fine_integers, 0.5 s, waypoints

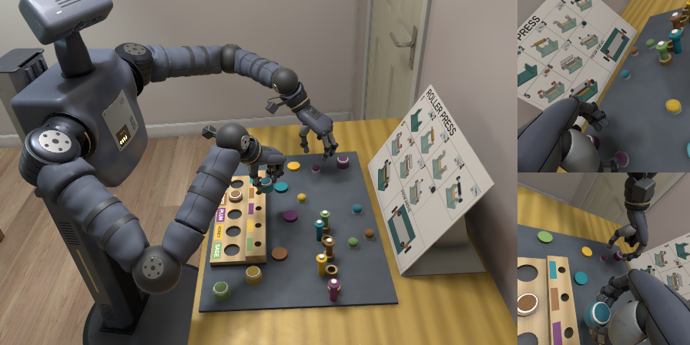R 481 -19 125, 0 0 -100, 51 86 0, 31, tips 15 24 124, 23 70 125, 6 69 125, -10 43 56, -22 41 51. L 596 164 93, -1 0 -100, -92 40 1, 47, tips 15 -16 124, 24 -77 125, 6 -77 125, -10 -40 66, -22 -39 60. Base. Camera 679 -893 848, -19 77 -61, 98 17 -9
48082,-1916,12515,8297,30244,-31,3086,1528,2386,12416,2344,7012,12513,608,6931,12471,-992,4282,5587,-2179,4135,5085,59634,16428,9262,17162,-26224,-64,4658,1464,-1576,12399,2381,-7726,12511,631,-7743,12483,-1012,-4039,6592,-2156,-3881,5987,0,0,0

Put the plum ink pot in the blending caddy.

39466,5900,9192,3698,31219,-43,1600,1665,4260,11944,2277,6004,12289,598,6029,12181,-1024,4223,5613,-2106,4054,5153,65911,20633,7096,19824,-24327,-10,4681,1471,-1563,12400,2375,-7707,12508,628,-7750,12479,-1013,-4038,6594,-2134,-3879,5951,-5,0,3
